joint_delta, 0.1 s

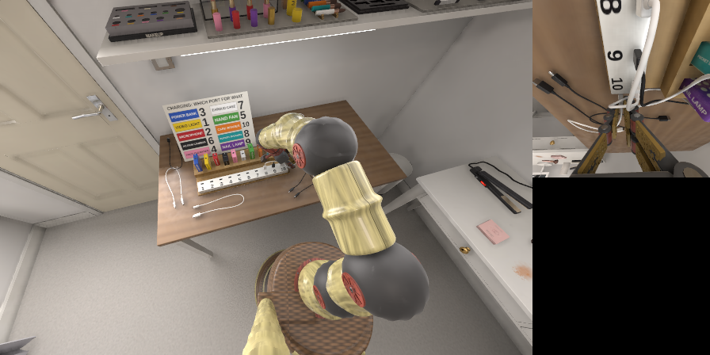R joints -21 5 56 77 -41 52 123, 581 59 54, 14 -50 -85, 96 28 -1, 9. Torso joints 131. Base. Camera 45 192 826, 51 0 -86, 1 -100 0

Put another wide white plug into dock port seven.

R542490477517605455392499 B500500500
